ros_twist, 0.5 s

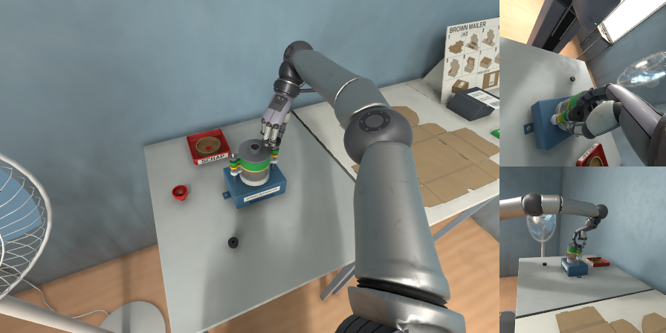R 529 -272 172, 1 0 -100, -55 84 0, 33, tips 13 17 104, 20 62 105, 6 62 105, -8 34 55. Base. Head -22 48. Camera 125 -32 581, 62 -26 -74, -38 -92 0

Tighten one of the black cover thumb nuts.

twist: {linear: {x: -0.001, y: -0.001, z: 0.000}, angular: {x: 0.01, y: 0.00, z: 0.00}}
gripper: {position: 0.023}
thumb: {thumb_x: 0.000, thumb_y: 0.010, thumb_z: 0.001}
index: {index_x: 0.000, index_y: -0.009, index_z: 0.000}
middle: {middle_x: 0.000, middle_y: -0.010, middle_z: 0.000}
ring: {ring_x: 0.000, ring_y: 0.000, ring_z: 0.000}
cmd_vel: {linear: {x: 0.000, y: 0.000}, angular: {z: 0.000}}
head: {pan: 0.00, tilt: 0.00}
